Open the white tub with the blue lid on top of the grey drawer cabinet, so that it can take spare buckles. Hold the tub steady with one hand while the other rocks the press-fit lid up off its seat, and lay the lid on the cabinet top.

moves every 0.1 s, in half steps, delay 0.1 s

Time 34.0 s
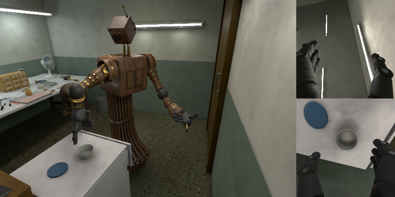C522 R411625434499600492511508599125t500428645i523571646m500571646r477570647e368599504 L563632492477434429597482485125t500572645i523430646m500430647r477430647e534634599

hold
hold
hold
hold
hold
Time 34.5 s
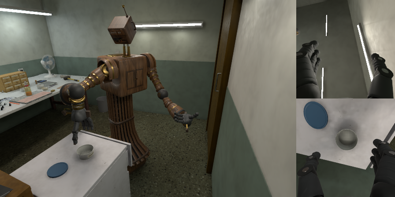C522 R411625434499600492511508599125t500428645i523571646m500571646r477570647e368600504 L563632492477434429597482485125t500572645i523430646m500430647r477430647e534634599

done
